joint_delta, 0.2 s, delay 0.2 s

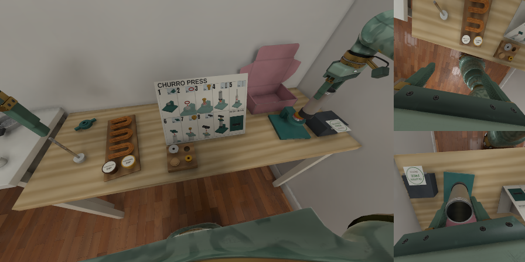R joints 102 67 -89 57 129 -118 -161, 486 -597 1046, -1 1 -100, -17 98 1, 51. L joints 131 72 -98 121 160 -132 104, 362 329 1159, 0 0 -100, 7 -100 0, 110. Torso joints 337. Base. Camera 141 -14 1367, 61 -11 -78, -18 -98 0

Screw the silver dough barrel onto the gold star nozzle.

R487490512465483511427492 B500500500
